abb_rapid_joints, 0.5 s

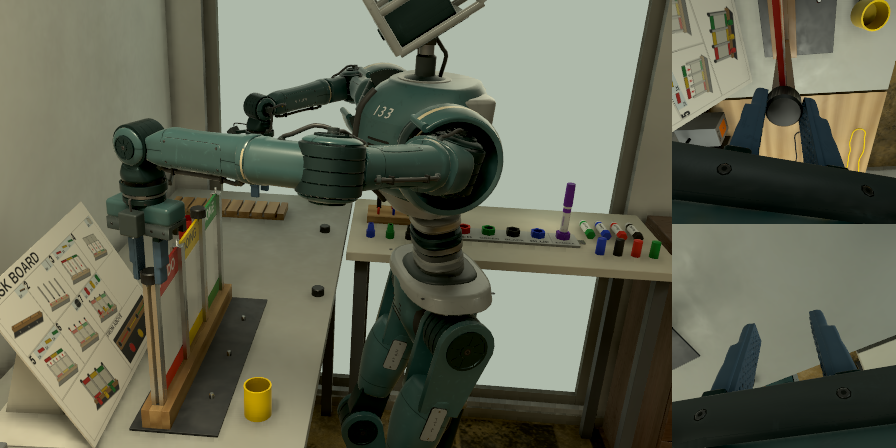R joints 114 97 -121 127 -97 85 61, 303 -405 187, 0 0 -100, -51 -86 0, 44. L joints 105 42 -104 83 -78 88 -83, 532 247 281, 0 0 -100, -84 54 0, 29. Torso joints 484. Base. Camera 449 1257 763, -19 -91 -37, -98 19 3
T_ROB_R: MoveAbsJ [113.7,97.0,-121.4,126.5,-97.2,85.4,61.5], vmax, fine, tool0;
T_ROB_R: g_MoveTo 44.4;
T_ROB_L: MoveAbsJ [105.1,42.0,-104.1,82.8,-78.4,87.5,-83.5], vmax, fine, tool0;
T_ROB_L: g_MoveTo 28.7;
Set_torso [484.0];
Set_base [0.0,0.0,0.0];

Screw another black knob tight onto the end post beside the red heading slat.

T_ROB_R: MoveAbsJ [113.6,97.0,-121.6,126.5,-97.4,85.1,61.5], vmax, fine, tool0;
T_ROB_L: MoveAbsJ [105.5,41.9,-105.0,82.8,-78.1,86.9,-82.4], vmax, fine, tool0;
T_ROB_L: g_MoveTo 24.8;
Set_torso [485.7];
Set_base [0.0,-0.1,0.0];
